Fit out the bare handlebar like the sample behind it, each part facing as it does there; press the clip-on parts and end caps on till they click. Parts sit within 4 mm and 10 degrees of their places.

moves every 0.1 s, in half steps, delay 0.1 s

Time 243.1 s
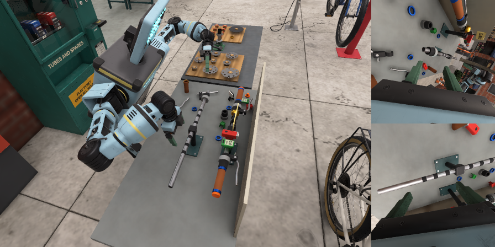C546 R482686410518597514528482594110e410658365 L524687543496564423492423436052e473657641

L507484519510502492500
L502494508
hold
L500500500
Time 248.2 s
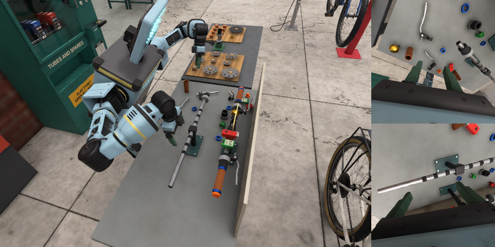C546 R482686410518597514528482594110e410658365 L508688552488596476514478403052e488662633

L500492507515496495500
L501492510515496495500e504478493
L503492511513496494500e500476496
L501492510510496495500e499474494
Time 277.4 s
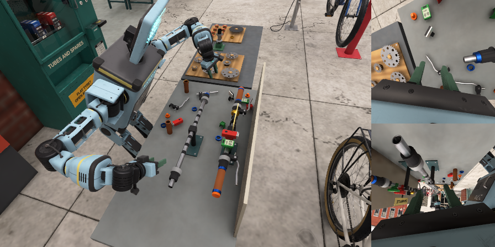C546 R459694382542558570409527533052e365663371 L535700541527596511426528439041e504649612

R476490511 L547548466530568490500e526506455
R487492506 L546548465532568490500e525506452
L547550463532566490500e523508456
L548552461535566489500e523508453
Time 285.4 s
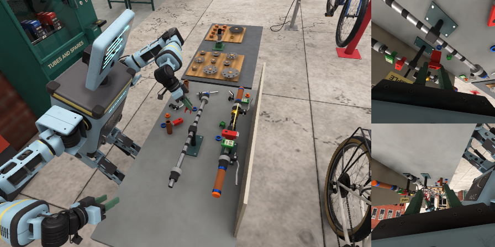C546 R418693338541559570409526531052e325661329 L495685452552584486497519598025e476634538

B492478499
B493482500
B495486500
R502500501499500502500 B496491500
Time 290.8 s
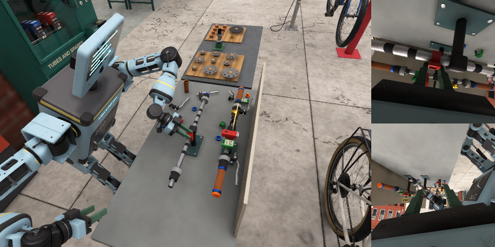C546 R411692329540560569409526531052e317661318 L494711430578557475531500595025e474647510

hold
hold
L498526503
L499504502
L497500501
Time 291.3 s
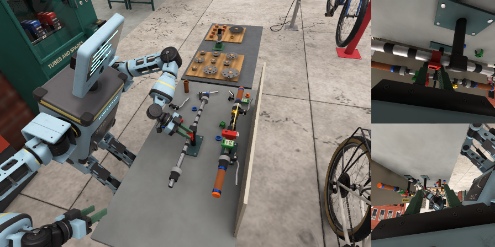C546 R411693329540560569408526531052e317661318 L494711430578558475531500595025e474647510

hold
L497498498
L495500497
L493510496
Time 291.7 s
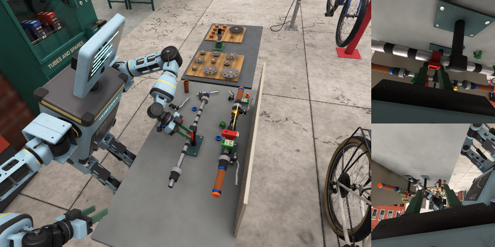C546 R411693329540560569408526531052e317662318 L494711430575561476530500595025e474646510

L495524497
L494536499
L494548499
L494550499
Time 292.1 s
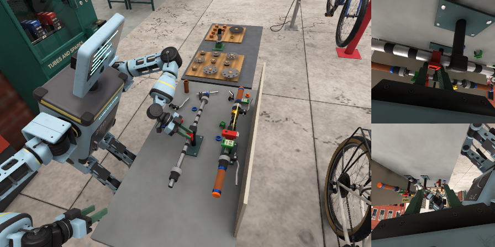C546 R411692329540560569409526531052e317661318 L494711429578558476530500595025e474647509

hold
hold
hold
L496528500
L497504501e496482507
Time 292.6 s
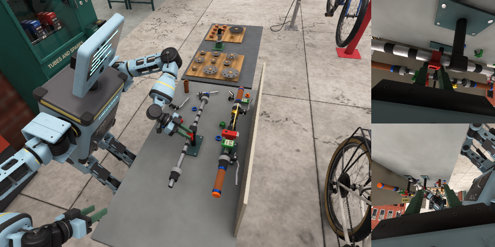C546 R411692329540560569408526531052e317661318 L494711429579557475530500595025e474648509

L497484501
L497464501
L494452501
L497452501
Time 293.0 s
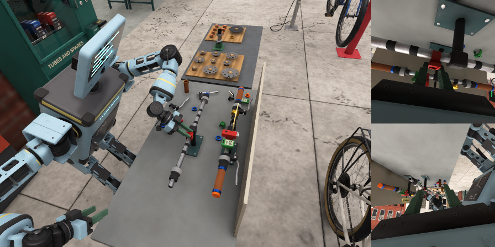C546 R411693328540560569408526531052e317662318 L494708429575561476530500595025e473644511

L500466500
L503478499
L502492501
L499502502498500499500
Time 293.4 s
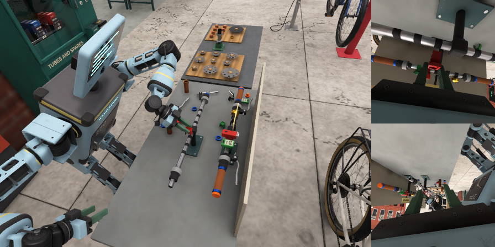C546 R411693329540560569408526531052e317662318 L494700430575562476530500595025e471639513

L499506502
hold
hold
hold
L498518499
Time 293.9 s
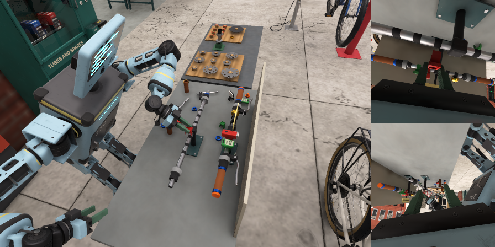C546 R411693329540560569408526531052e317662318 L494700430575561476530500595025e471640513

L497532501502500501500
L497536501
L500532500
L500526500
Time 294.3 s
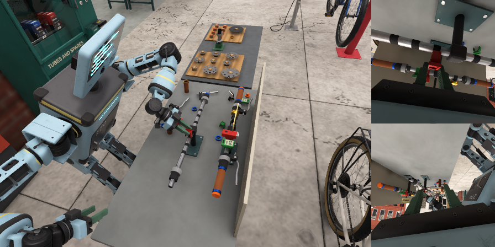C546 R411693329540560569408526531052e317662318 L493706430575561476530500595025e472642512

L499524502
L497526501
L494528501
L494526501
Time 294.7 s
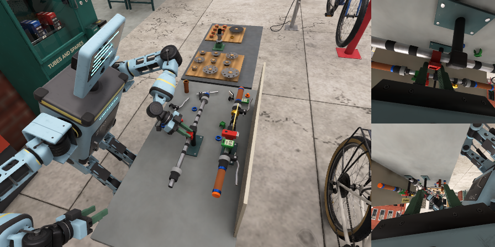C546 R411693329540560569408526531052e317662318 L494710430576560476530500595025e473646511

L493526503
L496528502
hold
L496526502
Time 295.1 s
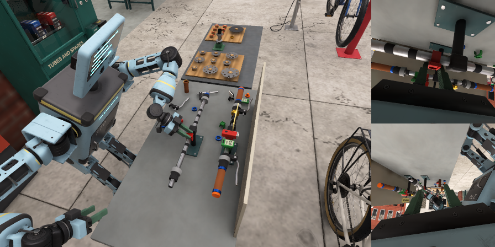C546 R411693329540560569408526531052e317661318 L494711430577559475530500595025e474647510

hold
L496528502
L496536502
L496544502
hold
L497546501
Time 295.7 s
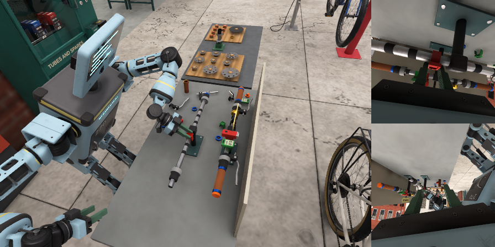C546 R411692329540560569409526531052e317661318 L494711430578557475530501595025e474648510

hold
hold
L497524501
L497504501
L497500501
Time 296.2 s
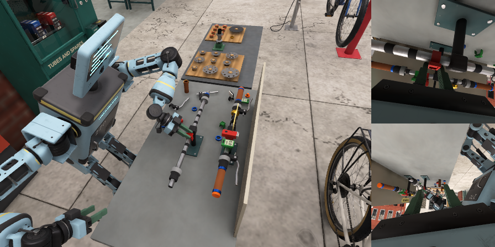C546 R411693329540560569408526531052e317662318 L494711430578558475530500595025e474647510

Le497488501
L498500503
hold
L497512505
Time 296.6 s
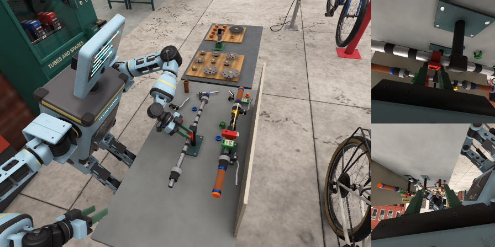C546 R411693329540560569408526531052e317662318 L494711430575561476531500595025e473646510

L497524505
L497536505
L499548506
L499550506504500509500
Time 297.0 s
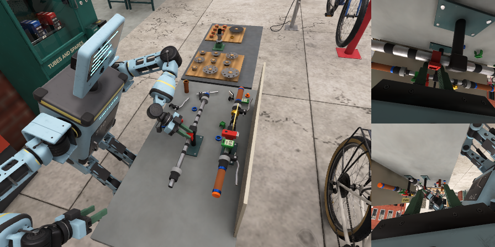C546 R411692329540560569409526531052e317662318 L494711430577558475531500595025e474647510

hold
hold
hold
L498526503
L499506502
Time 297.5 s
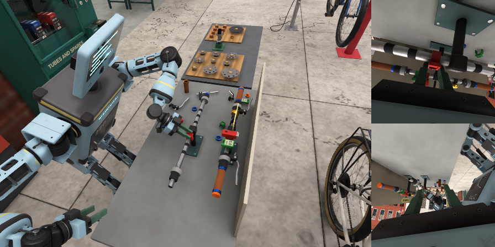C546 R411693329540560569409526531052e317662318 L494711430578557474531501595025e474647510

L497500501
hold
L497500498
L495502497
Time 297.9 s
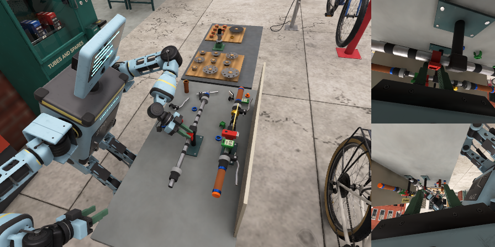C546 R411693329540560569408526531052e317662318 L494711430575561476531500595025e473646511

L495510497
L495524497
L496536500
L496548500
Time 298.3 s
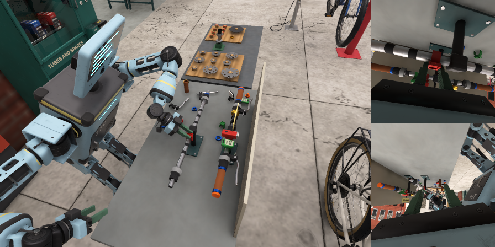C546 R411692329540560569408526531052e317662318 L494711429577560476530500595025e474646510

L496550500
hold
hold
hold
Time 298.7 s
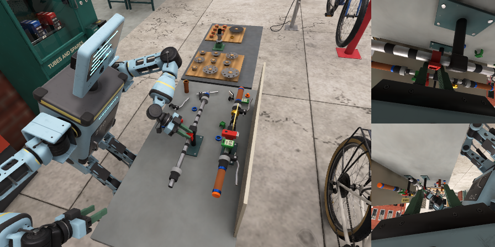C546 R411692329540560569409526531052e317662318 L494711429578557475530500595025e474647509

L497528501
L497506501
L497490501
L497474501
L496464500
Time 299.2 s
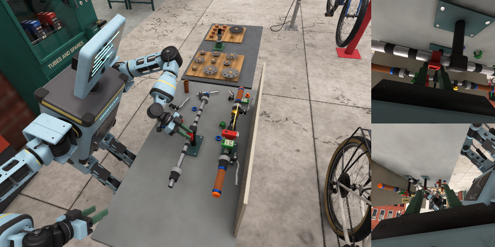C546 R412693328540560569408525531052e317662318 L494711429575561476531500595025e473646510

L498464499
L500468500
L500470500e492476505
L500474500
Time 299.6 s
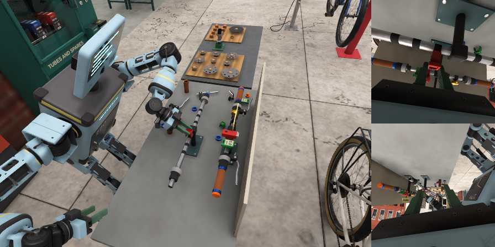C546 R411692328540560569408526531052e317662318 L494703429575562476531500595025e472642512

L500484500
L501498503
L501504503
L501506503498500499500
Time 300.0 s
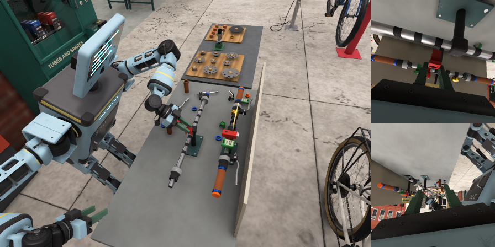C546 R411693329540560569408526531052e317661318 L494700430575562476531500595025e471639513

hold
hold
hold
L496514500499500497500
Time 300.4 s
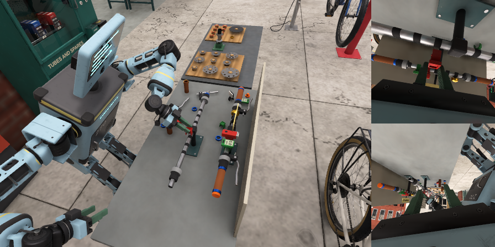C546 R411693329540560569408526531052e317661318 L494700430575561475531501595025e471639513

L494526499499500494500
L496532500
L500530500
L500526500
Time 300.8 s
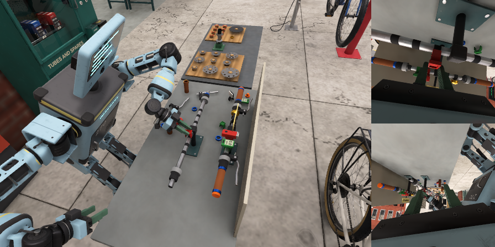C546 R411693329540560569408526531052e317661318 L493705430577559475531500595025e472642511

L500522500
L497526501
L497526501
L497526501
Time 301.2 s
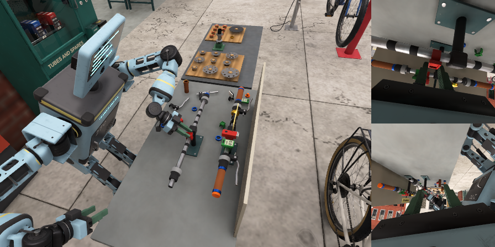C546 R411693328540560569408526531052e317661318 L494710430578558475531501595025e473645510

L494526501
L494526501
hold
hold
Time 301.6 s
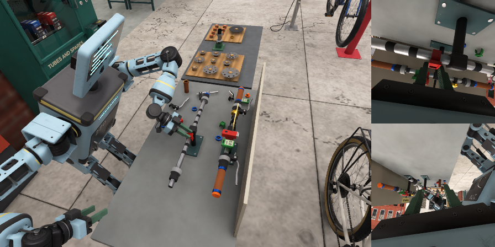C546 R411693329540560569408526531052e317661318 L494710430579556474530501595025e474647510

hold
L497532501
L497540501
L497542501
hold
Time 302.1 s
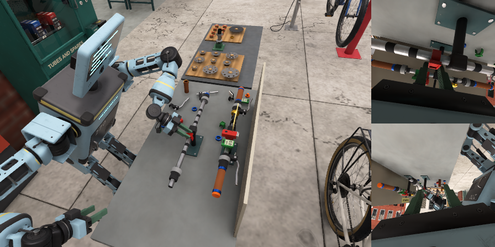C546 R411692329540560569409526531052e317661318 L494711430579555474530501595025e474647509

hold
L497524501
L497504501
L497484501
L497464501
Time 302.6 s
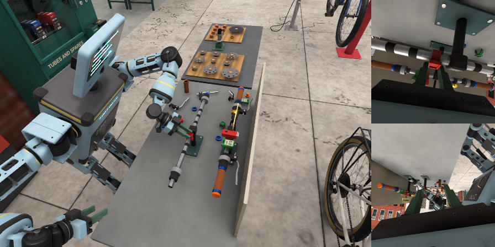C546 R411693328540560569408526531052e317661318 L494711430578557475531501595025e474647510

L496452500e490468508
L498454499e489464507
L500466500e491474506
L502478501
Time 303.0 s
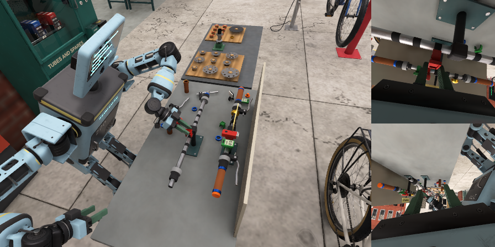C546 R411692329540560569408526531052e317661318 L493702430577559475531501595025e472640512

L502494501501500503500
L503504502501500506500
L502506501
hold
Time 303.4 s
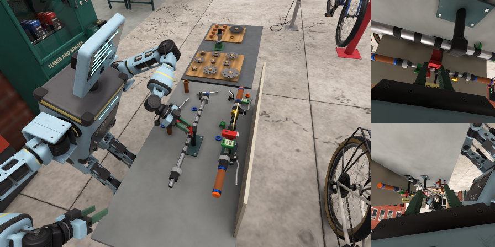C546 R411693329540560569408526531052e317661318 L494700430576561475531501595025e471639513

L500502500
hold
L500500500
L493496500
L480492502
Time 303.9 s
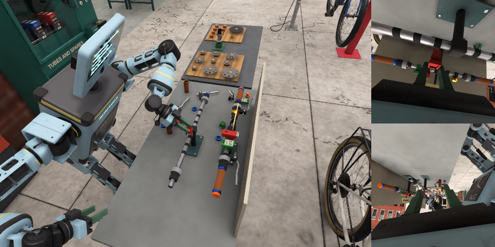C546 R411693329540560569408526531052e317661318 L494700430575561475531501595025e471639513

L464490501502498501500
L450496501503496502500
L435522502503496502500
L425552503502496504500
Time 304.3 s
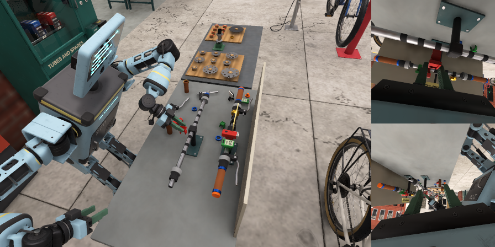C546 R411693329540560569408526531052e317661318 L485699430575562477529500596025e470637511

L422574503503498507500
L424582504502500508500
L425586507501502513500
L428586509502504515500
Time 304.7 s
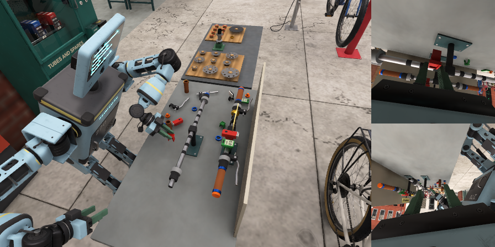C546 R411693329540560569408526531052e317661318 L468715431572566479528500596025e472644499

L444578510503502511500
L461568509501500506500
L478552505e500530477
L492534502
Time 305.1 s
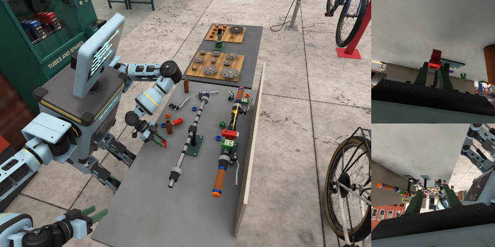C546 R411693329540560569408526531052e317661318 L457731433567571479529501596025e473656491

L497518501
hold
hold
hold
L502516501500502500500
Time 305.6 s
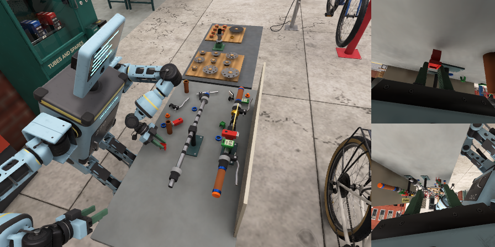C546 R411693329540560569408526531052e317661318 L456734434567571479529501596025e472659489

L502528501
L500522500
hold
hold
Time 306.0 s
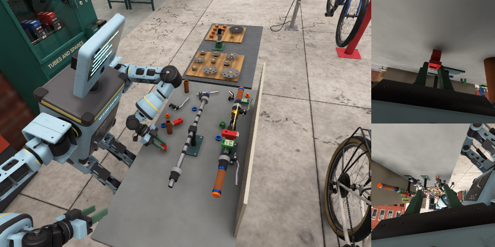C546 R411693329540560569408526531052e317661318 L457738434567571478530501595025e472661488

L500500500
hold
L500504500
L500508500
L500510500
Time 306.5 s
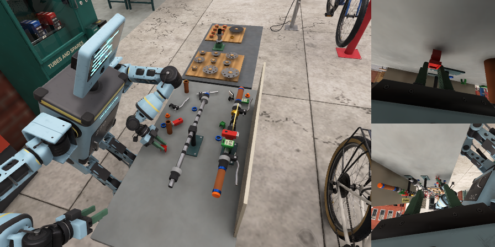C546 R411693329540560569408526531052e317661318 L457738434567571478530501595025e473662488

L500510500
L500508500
L500508500
L500500500
hold
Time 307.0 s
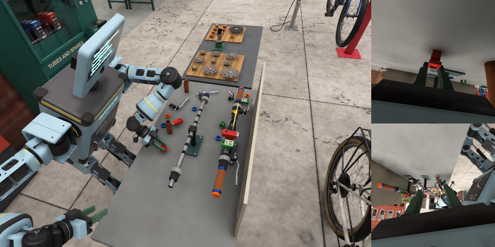C546 R411693329540560569408526531052e317661318 L457740434567571478530501595025e472663488

hold
hold
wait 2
L500500500500500500521
hold
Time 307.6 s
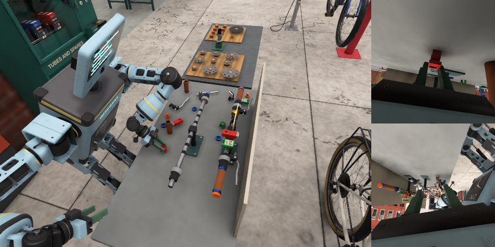C546 R411693329540560569408526531052e317661318 L457740434567571478530501595025e472663488

hold
hold
hold
hold
L502484501
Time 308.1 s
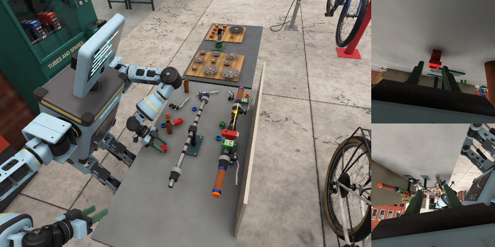C546 R411693329540560569408526531052e317661318 L457740434567571478530501595046e472663488

L502470501501500506504
L499470502509500527500
L494478501515500547500
L492486502517500556500
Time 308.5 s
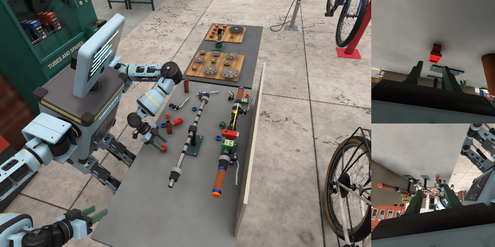C546 R411693329540560569408526531052e317661318 L457735434557580482530500595050e473658492

L489496503515502552500
L492504502512502538500
L494510501507500526500
L497508501505500515500
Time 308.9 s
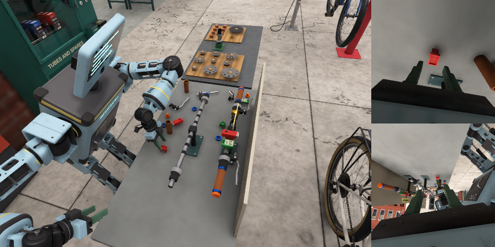C546 R411693329540560569408526531052e317661318 L455734434528596491531500595050e475656503

L500504500
hold
hold
L500518500499500497500
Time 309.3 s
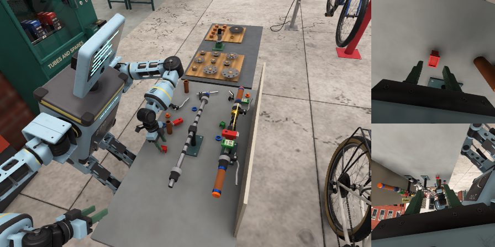C546 R411693329540560569408526531052e317661318 L455735434523597492531500595050e475657504

L503534499
L503532499
L503522499
hold
